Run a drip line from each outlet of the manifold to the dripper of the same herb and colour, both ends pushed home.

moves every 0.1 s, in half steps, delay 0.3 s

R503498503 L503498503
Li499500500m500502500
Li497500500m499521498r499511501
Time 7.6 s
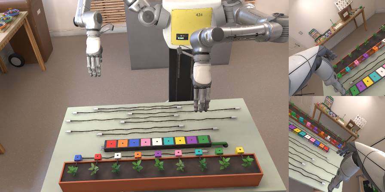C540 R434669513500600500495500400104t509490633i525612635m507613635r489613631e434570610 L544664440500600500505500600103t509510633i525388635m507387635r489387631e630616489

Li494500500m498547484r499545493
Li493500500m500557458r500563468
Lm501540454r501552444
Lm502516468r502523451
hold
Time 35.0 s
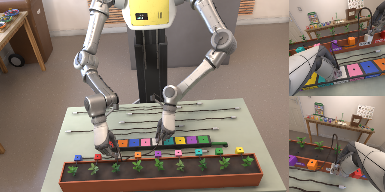C540 R458715416541591492484498401012t515531635i517570635m507548572r489544565e414671530 L503731445460591491481501598001t516464634i518442636m507452567r489453560e586644515

R499492501 Lt504466485
R497484500t500501500i500498500m499500503r500500501 Lt504466485
R497478500t500503499i500497499 Lt504466485
R500476500t501513496i502487496m500500499r500500498 Lt504466485
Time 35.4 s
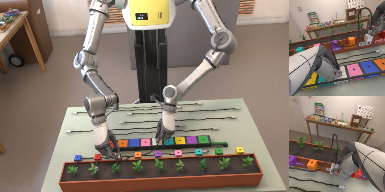C540 R458715415541591492484498401011t515531634i516570635m507547578r489544570e414671530 L503731445460591491481501598001t516464634i518442636m507452567r489453560e586644515

R501484501t500499500i500499500m500500501r500500501 Lt504466485
Rt500509498i501491498m500500499r500500499 Lt504466485
Rt501518493i503483493m500500497r500500497 Lt504466485
Rt499496501i499505501m500500501r500500501 Lt504466485
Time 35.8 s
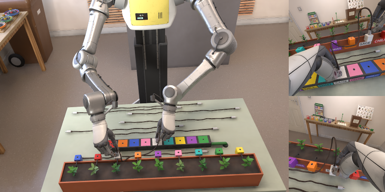C540 R457711415541591492484498401000t517539632i517562633m507547579r489544570e413670529 L503731445460591491481501598001t516464634i518442636m507452567r489453560e586644515

Rt498492503m500500502 Lt504466485
Rt498490503i498510503 Lt504466485
R499500499t499496501i499504501 Lt504466485
Rt500499500 Lt504466485
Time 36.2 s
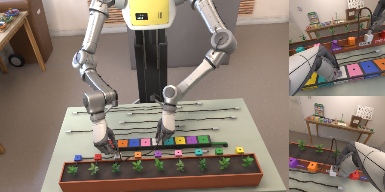C540 R457711415541591492484498401000t517539632i517562634m507547579r489544570e413670529 L503731445460591491481501598001t516464634i518442636m507452567r489453560e586644515

Rt500501500i500499500 Lt504466485
Rt500501500 Lt504466485
Lt504466485
Lt504466485
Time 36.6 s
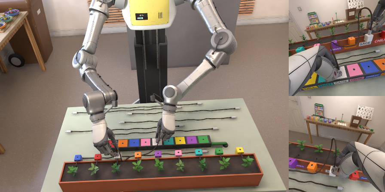C540 R457711415541591492484498401008t516533635i516567636m507547580r489544572e413669529 L503731445460591491481501598001t516464634i518442636m507452567r489453560e586644515

R501500501 Lt504466485
Lt504466485
R501500501t501504500i501496500 Lt504466485
Rt501506500i501495500 Lt504466485
Ri501494500 Lt504466485
Rt501505500i500494500 Lt504466485
Rt501505500i500495500 Lt504466485
Rt500500499i500494500 Lt504466485
R501502501t501505498i501494498 Lt504466485
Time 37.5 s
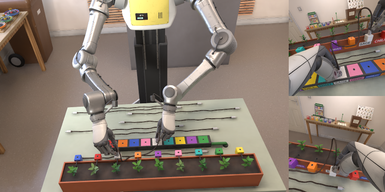C540 R457711415541591492484498401000t517539635i518562636m507547580r489544572e413670529 L503731445460591491481501598001t516464634i518442636m507452567r489453560e586644515

R501506501t502514496i503485495m500500497r500500497 Lt504466485
R503510503t502522493i504479491 Lt504465485
R501512501t503523492i504477490m500500496r500500497 Lt504466485
R501516501t502522491m500500497r500500497 Lt504466485
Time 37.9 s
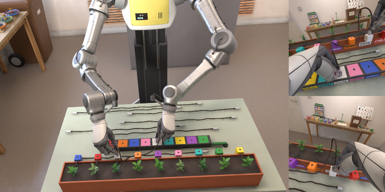C540 R457711415541591492484498401000t517540634i518558636m507547580r489544572e413670529 L503731445460591491481501598001t516464634i518442636m507452567r489453560e586644515

R501520501t502522491m500500497r500500497 Lt504466485
R503524503t502522491m500500497r500500497 Lt504466485
R503526503t502522491m500500497r500501497 Lt504466485
Rt502522492m500500497r500501497 Lt504466485
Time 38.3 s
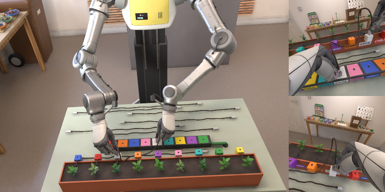C540 R457711415541591491484498401000t517541634i518558636m507547575r489544567e413670529 L503731445460591491481501598001t516464634i518442636m507452567r489453560e585644515

R503526503t502522492m500500497r500501497 Lt504466485
Rt502522492m500500497r500501497 Lt504466485
Rt502523491m500501497 L500514503t504466485
Rt502523491r500501498 Lt504466485
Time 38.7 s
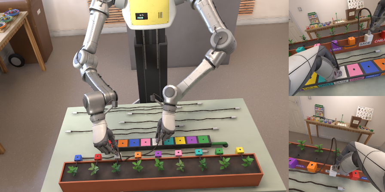C540 R457711415541591491484497401000t517541634i518558636m507547572r489545563e413670529 L503731445460591491481501598001t516464634i518442636m507452567r489453560e585644515

R503520503t502523491e503496497 L500510503t504466485
R503508503t502523491e498494496 L500504503t504466485
R503502503t502520492i504480491r500500501 L500502503t501482494i503519492
R503502503t500509497i501492496m500501503r500499505 L500500503t500499500i500499500
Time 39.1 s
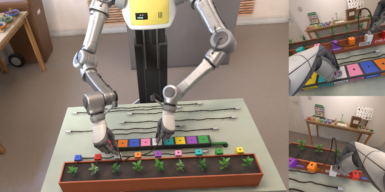C540 R457711415541591491484497401000t517541634i518558636m507548568r489546560e413669529 L503731445460591491481501598001t516464634i518442636m507452567r489453560e585644515

R503502503t499496499i499506499m500497507r500498509 Lt500501500
Rt499492500i499510500m500499506r500500507
Rt499491500i499511500r500499506 Li500500499
Ri499507501m500500502 Lt500500499i500499500
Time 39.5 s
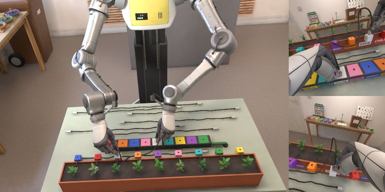C540 R457711415541591492484498401000t517541634i518558635m507549570r489545563e412669529 L503731445460591491481501598003t516465634i517440637m507452568r489453560e586643515

Rt500498500i500502500m500500502 Lt499504500i499495500m500500501
Rm500500502 Lt499507500i499489499m500500502r500502505
Rt500501500i500499500m500500502 Lt499505500i499492499m500501508r500501505
Rm500500502 Lt500501500i499496499m500501505r500501506
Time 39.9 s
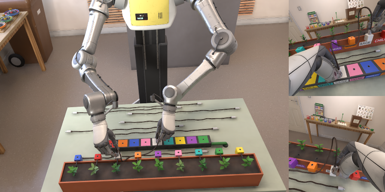C540 R458712415541591492484498401010t515532634i517569636m507547576r489544571e412669529 L503731445460591492481501598005t516467634i518439636m507452568r489453560e586643515

R500498503m500500502 Lt500498500m500501507r500501506
R500494503m500500502 L500496503t501497500m500500506
R496488504 L504488504t501497500i500501500r500501504
R489478506 L514476505t500497500r500501502
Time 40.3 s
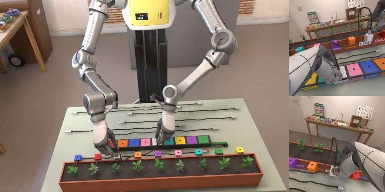C540 R458712415541591492484498401009t516532634i517569636m507547578r489544571e412669529 L503731445460591492481501598013t515471634i516430635m507453574r489455566e586643515

R478462509 L527462509
R467444513 L540446512m500500501
R463438529500500506500 L553438522501502496500e551440501
R472444548502498513500 L567444531501502490500e554430503
